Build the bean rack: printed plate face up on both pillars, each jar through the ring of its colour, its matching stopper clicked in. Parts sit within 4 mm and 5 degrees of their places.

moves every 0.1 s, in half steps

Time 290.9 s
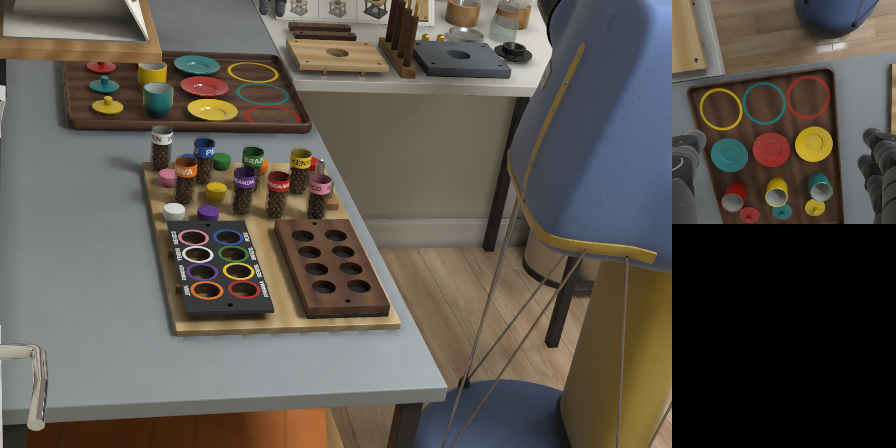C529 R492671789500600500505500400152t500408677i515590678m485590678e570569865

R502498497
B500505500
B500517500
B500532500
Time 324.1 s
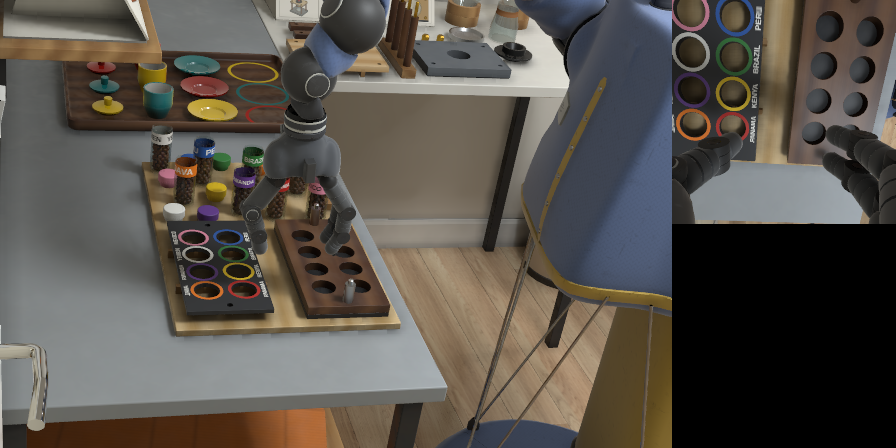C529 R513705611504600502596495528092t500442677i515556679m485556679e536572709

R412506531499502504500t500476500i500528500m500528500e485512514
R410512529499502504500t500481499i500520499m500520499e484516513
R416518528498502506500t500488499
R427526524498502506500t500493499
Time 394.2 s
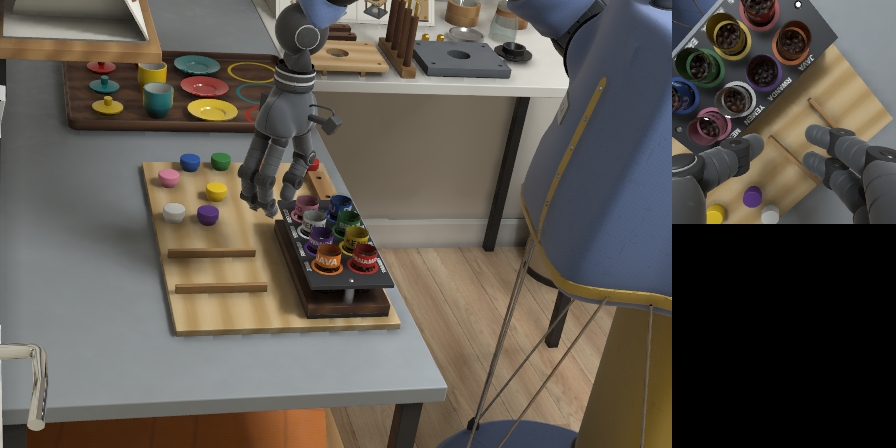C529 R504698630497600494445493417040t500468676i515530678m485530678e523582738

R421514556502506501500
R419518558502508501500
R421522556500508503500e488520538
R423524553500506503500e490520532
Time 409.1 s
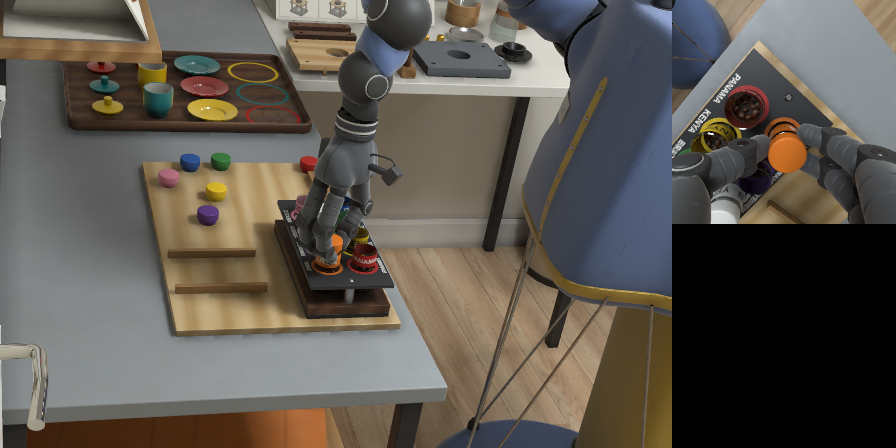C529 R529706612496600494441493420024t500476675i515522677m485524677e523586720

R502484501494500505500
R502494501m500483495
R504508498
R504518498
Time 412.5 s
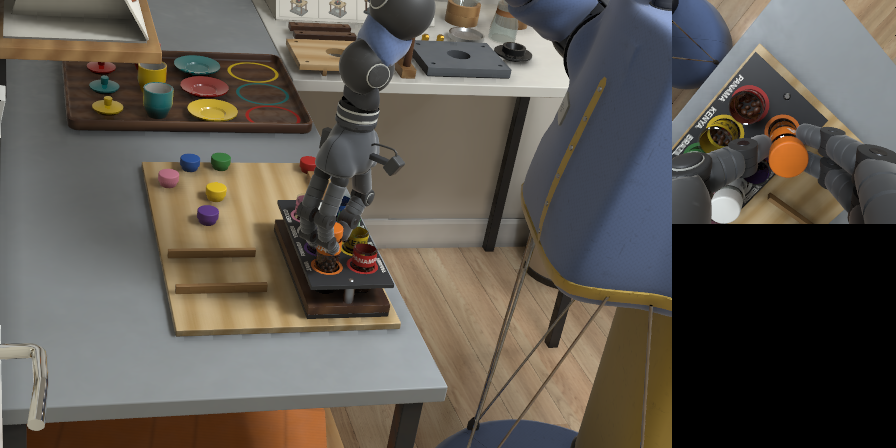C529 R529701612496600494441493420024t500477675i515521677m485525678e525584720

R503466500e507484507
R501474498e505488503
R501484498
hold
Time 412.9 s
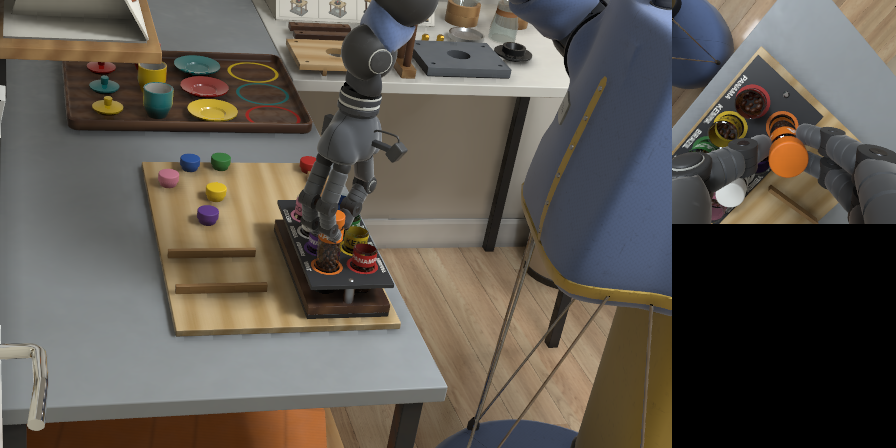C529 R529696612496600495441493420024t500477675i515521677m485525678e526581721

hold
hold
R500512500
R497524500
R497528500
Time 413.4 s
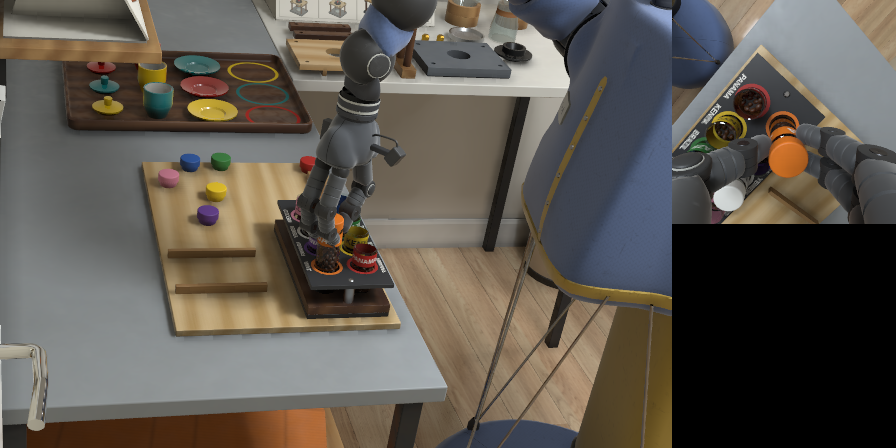C529 R528699612496600495441493420024t500477675i515521677m485525678e525582721

R498524499
R503522500
R503522500
R503518500
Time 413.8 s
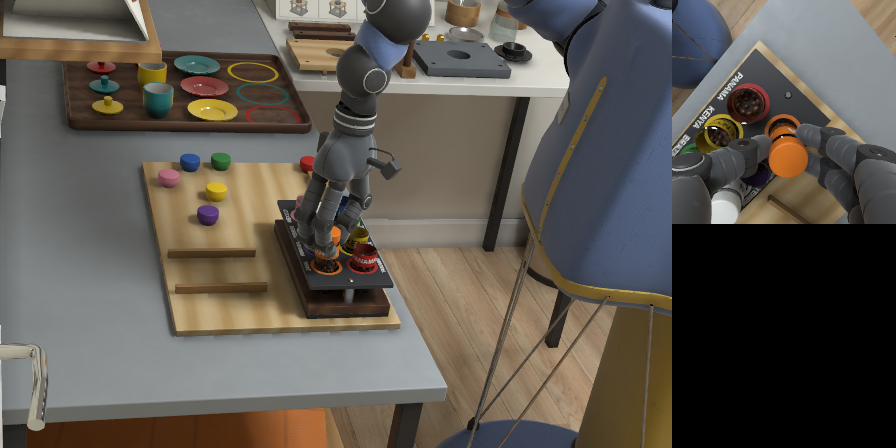C529 R528704612496600495441493420024t500477675i515521677m485525678e523586720

R503516500
R503508500e499504502
Re502498501
hold
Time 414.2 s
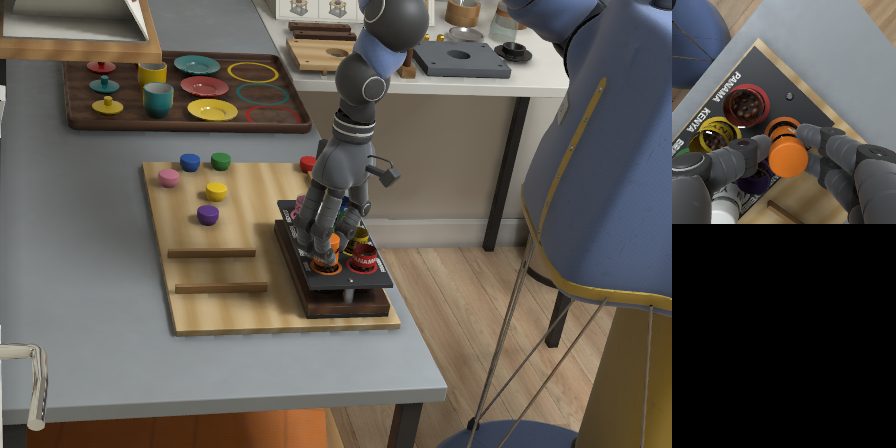C529 R528707612496600494441493420024t500477675i515521677m485525678e523586720

hold
R501486498
R501478498t500519492i500487496m500483494
R501488498t500518493i500488496
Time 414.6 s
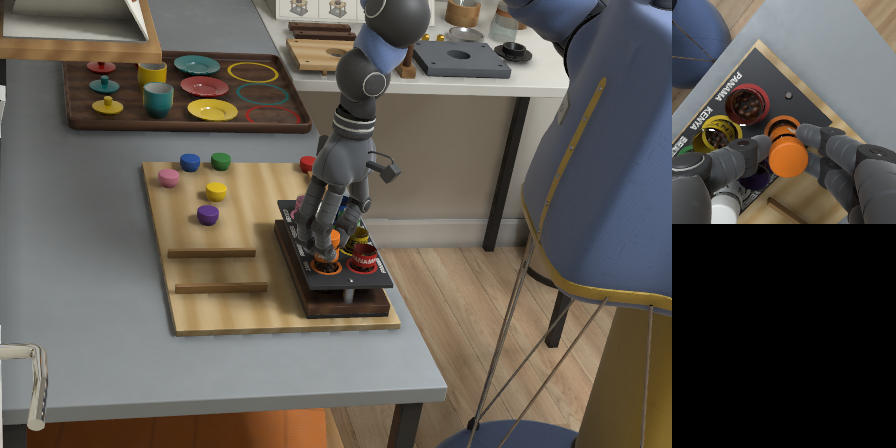C529 R528705612496600494441493420024t500477675i515521677m485525678e524585720

R503506500i500488497m500484495
R502514501t500517494i500489497
R502514501t500516494m500485495
R503508500
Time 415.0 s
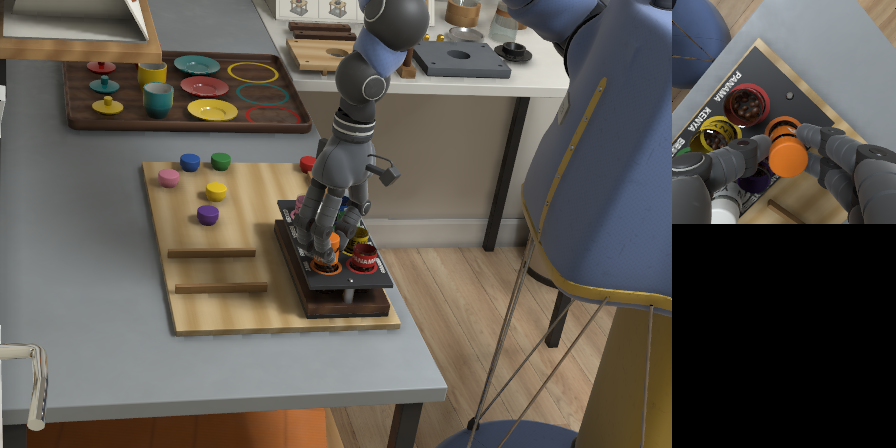C529 R528706612496600494441493420024t500477675i515521678m485525678e523587720

hold
Ri500490497
hold
R500498500t500517494i500489497
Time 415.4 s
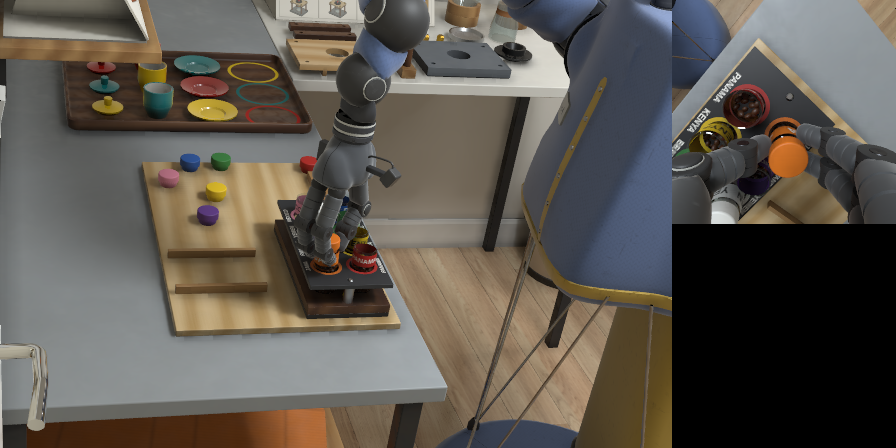C529 R528707612496600494441493420024t500477675i515521678m485525678e523587720

R500486500496500502500t500518493i500488496m500484494
R501478498494500505500
R503486500494500505500
R503506500
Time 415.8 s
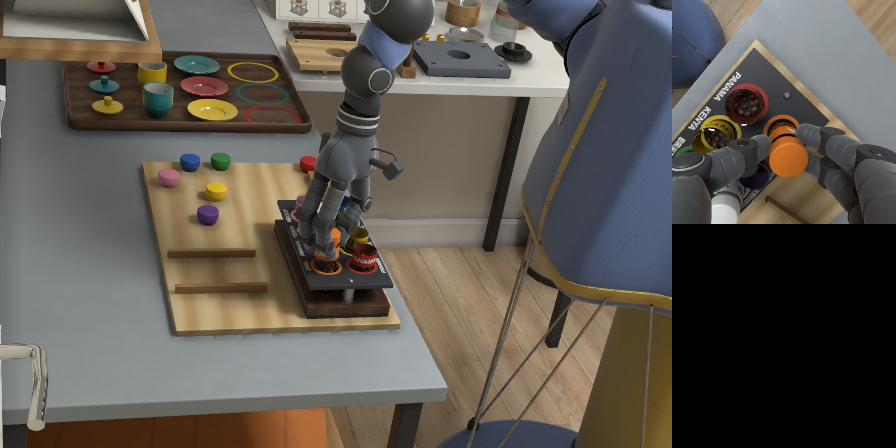C529 R528705612493599491441489420024t500477675i515521678m485525678e523586723

R503518500
R501516498e496508495
R501508498e500502497
hold
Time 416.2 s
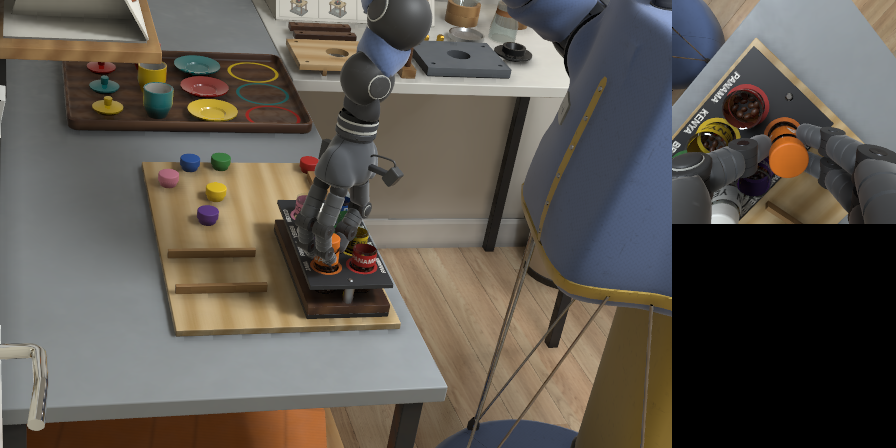C529 R528707612494599491441489420024t500477675i515521677m485525678e522587723

hold
hold
R500488497508500496500t500520492i500487496m500482494
R501476496513500492500
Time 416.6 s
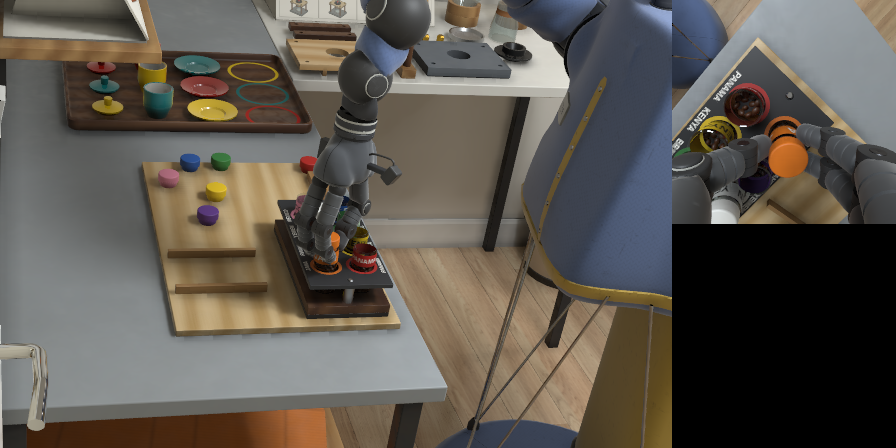C529 R528706613495600492441491420024t500477675i515521677m485525678e523587722

R503486495
R504506498
R504518501
R502518501
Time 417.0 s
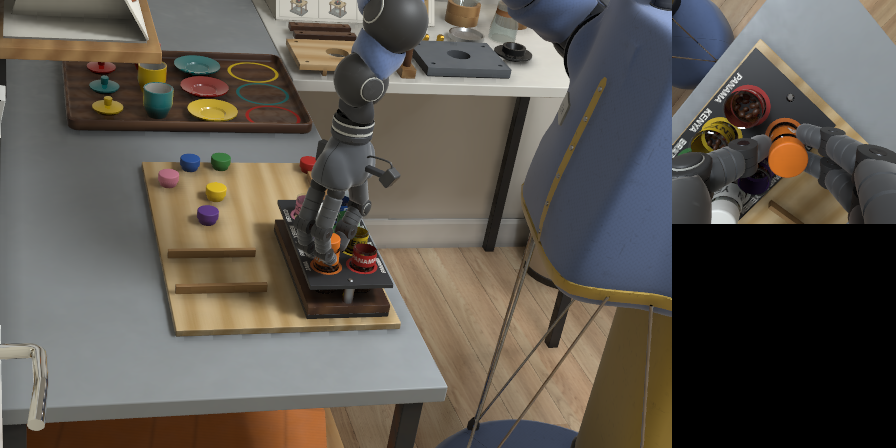C529 R529707612497600496441495420024t500477675i515521677m485525678e523587719

R502510501
hold
hold
hold
R501488498499500502500t500521491i500486496m500481494
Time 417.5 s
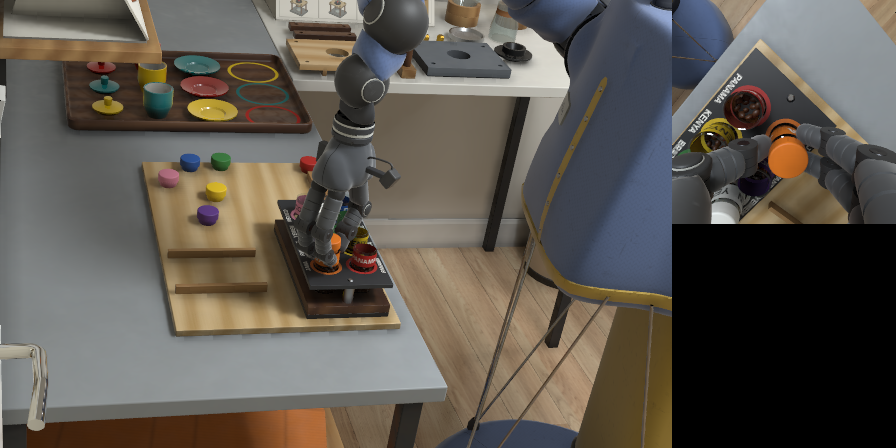C529 R529707612497600496441495420024t500477675i515521677m485525678e523587719

R501476498498500503500t500522491e506486509
R502486497i500485495m500481493e503492507
R506506499m500480493e496504502
R503520500e491514499
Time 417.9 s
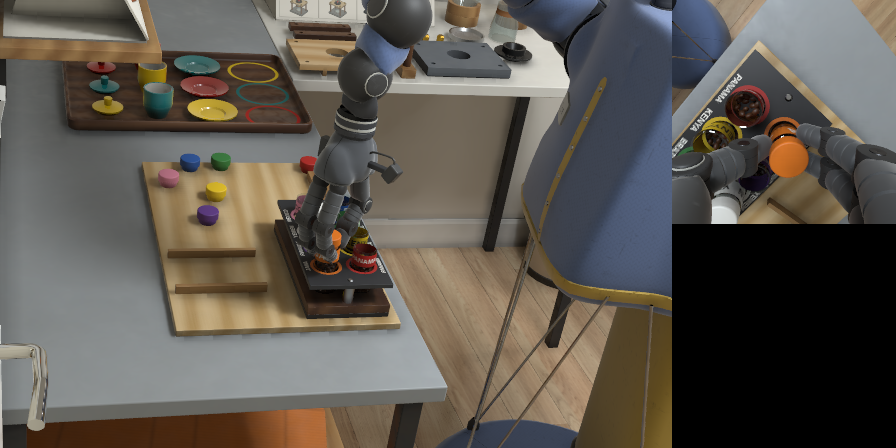C529 R529706612496600494441493420024t500477675i515521678m485525678e523586720

R503518500e491514499
R503510500e496508499
hold
hold
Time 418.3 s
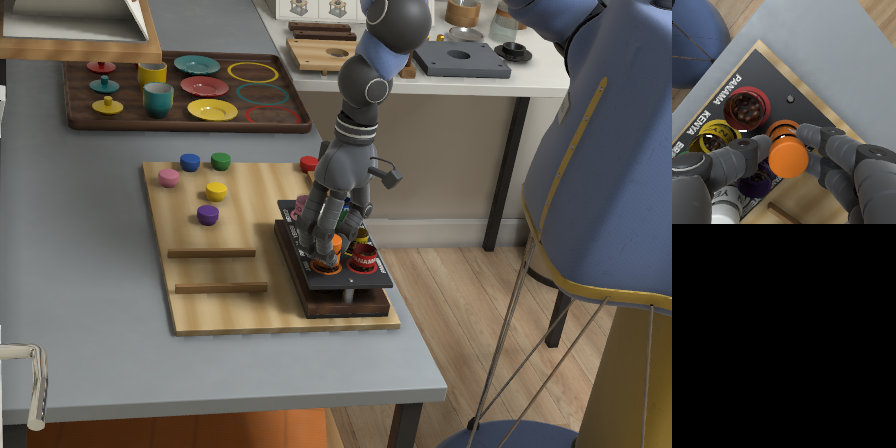C529 R529707612496600494441493420023t500477675i515521678m485525678e523587720

hold
R498486499
R498464499
R501454498
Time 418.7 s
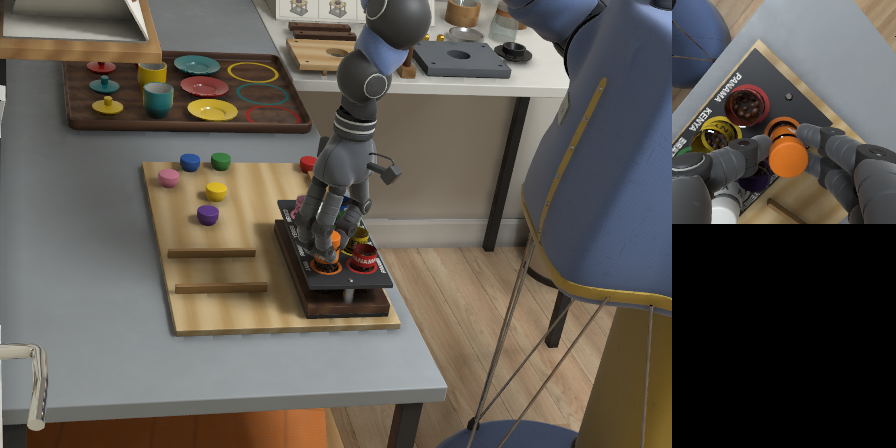C529 R528704612496600495441493420023t500477675i515521678m485525678e524585720

R504456498
R504464498e510482507
R501474498e508484506
R501486498
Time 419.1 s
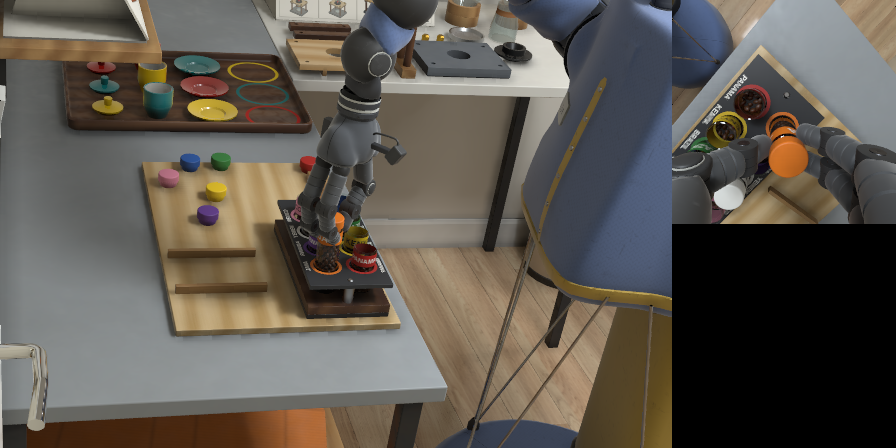C529 R529698612496600494441493420023t500477675i515521678m485525678e526581721

R501494498
hold
hold
R503506500
